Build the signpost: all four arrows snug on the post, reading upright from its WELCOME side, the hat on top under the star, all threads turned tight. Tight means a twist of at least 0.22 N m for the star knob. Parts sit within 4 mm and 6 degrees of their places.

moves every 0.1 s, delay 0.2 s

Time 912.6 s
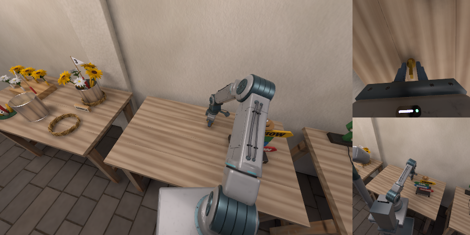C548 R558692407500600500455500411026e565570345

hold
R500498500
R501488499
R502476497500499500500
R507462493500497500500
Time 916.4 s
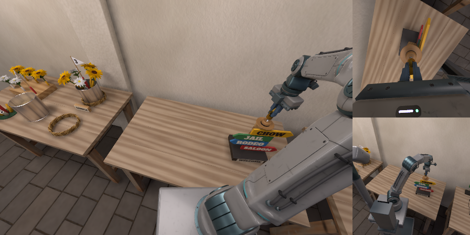C548 R608615358499600500523500403008e573525284

R500500500
hold
hold
hold
hold
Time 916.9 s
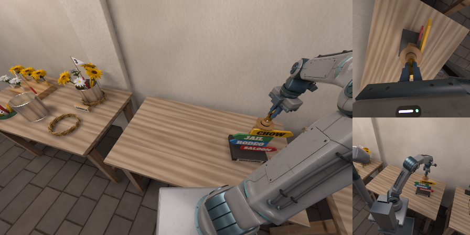C548 R609617359500600500523501403008e574526284

R500500500
R500501500
R500503500
R500504500
R500505500
R500505500
R500505499
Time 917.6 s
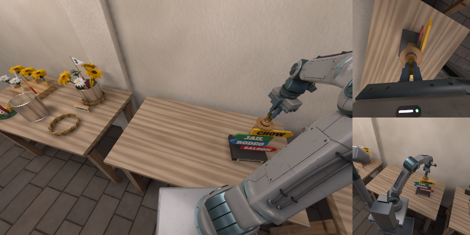C548 R609618359500600500523501403008e574526285

R500504500
R500499499
hold
hold
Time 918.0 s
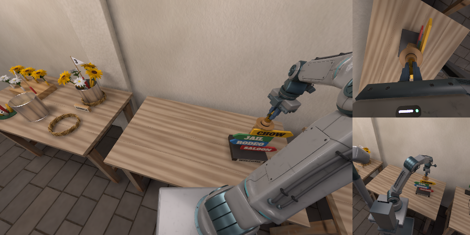C548 R609619359500600500523500403008e575526285

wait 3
R500498499
R500497499
hold
hold
R500498499
R500499499501503500500
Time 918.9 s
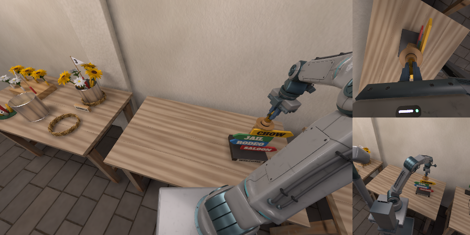C548 R609619358500600499523500403008e575526285

R500501499500523500500
R500501499499545500500
R500500499499558500500
R500500500500560501500
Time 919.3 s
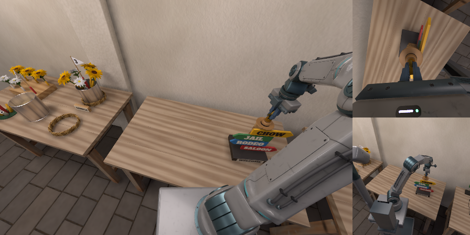C548 R609619358500600501512501401008e574526285

R500499499501561500500
R500499499501561500500
R500499499501561500500
R500499499501561500500
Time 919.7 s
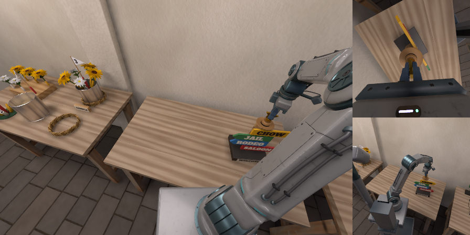C548 R609619359500600499436499423008e570525288

R500499500501560500500
R500499500501560500500e494499503
R500499500501561500500
R500499500501561500500
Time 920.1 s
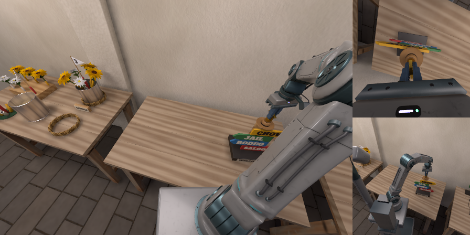C548 R609619358500600499400500496008e566524291

R501499499501561500500
R501500499501561500500
R501500499501561500500
R501500499501560500500
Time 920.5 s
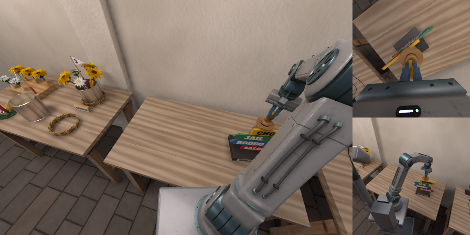C548 R609619358500600499430500571008e564524293

R501500499501560500500
R501500499501561500500
R501500499501561500500e495499502
R501500499501561500500
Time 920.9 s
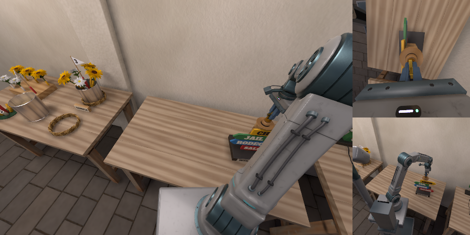C548 R609619359499600499506501600008e561524295

R501500499501561500500
R501500499501561500500
R501500499501561500500
R501500499501560500500
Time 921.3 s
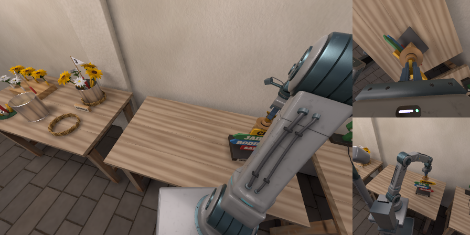C548 R609619359500600500578501562008e559524297

R500500499501561500500
R500500499501557500500
R500500499501538500500e497499500
hold
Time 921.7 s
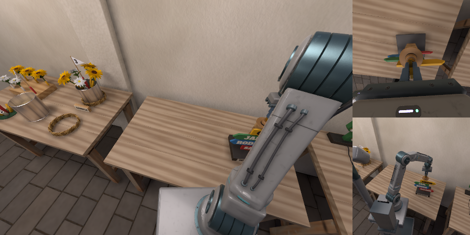C548 R609619359499600500599500484008e556524299

hold
hold
R500499500500500500500
hold
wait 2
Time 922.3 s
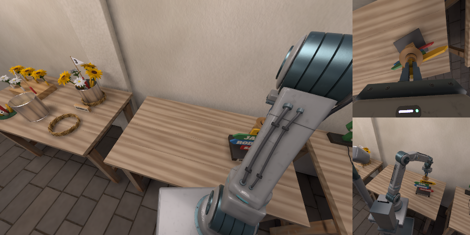C548 R609619359499600500587500451008e555524300

R500500499501474499540
R500500499500449499540
R500500499500436499540
R500500500500435500518
R500500500500435500500
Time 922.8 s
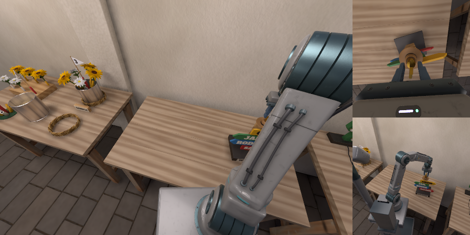C548 R609619359500600500598500482049e556524299

R500500499499435500500
R500500500499435499500
R500500500500435499500
R500500500500435500500
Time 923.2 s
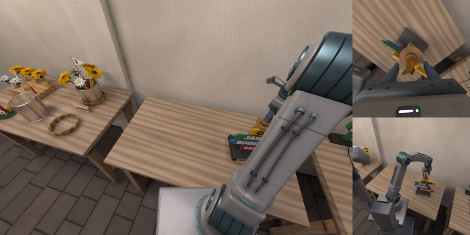C548 R609619359500600500576500565067e558524297

R500500500500435500500e510500493
R500500500499435500500
R500500500499435499500
R500500500500435499500
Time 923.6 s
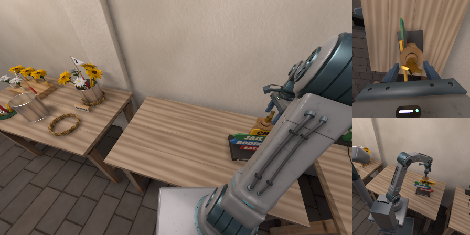C548 R609619359500600500496500600067e561524295

R500500500500435500500
R500500499500435500500
R500500500499435499500
R499500500500435499500
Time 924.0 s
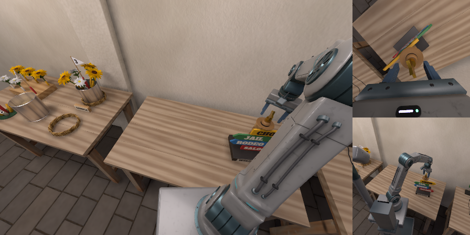C548 R609619358500600500419500559067e564524292

R500500500500435499500e511502493
R500500500500436500500
R501500500499436499500
R500500500500435499500
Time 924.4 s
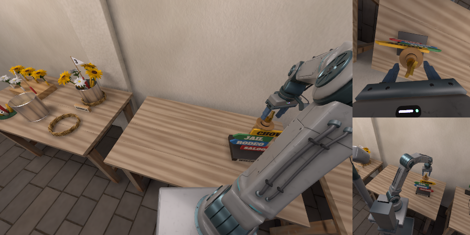C548 R609619358500600500404500473067e567524290

R500500500500435499500
R500500499500435500500
R500500500499435500500
R500500501500435499500e514504491
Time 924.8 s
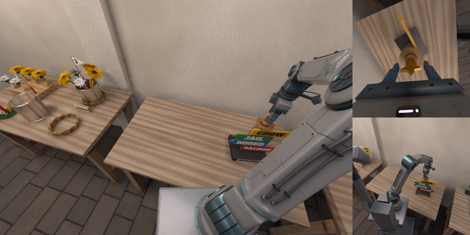C548 R609619358500600500460500408067e571525287

R500500500500435499500
R500500499500435500500
R500500500500443500460e517507490
R500500501500485500460
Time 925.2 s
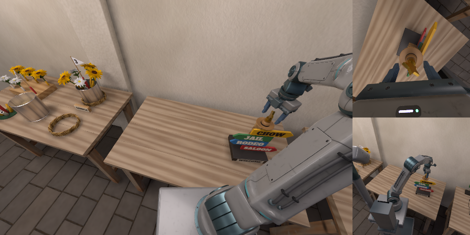C548 R609619359500600500547500412067e576526284

R500500500500531500460
R499499501500559500474
R500500500500565500500
R501500500501566501500
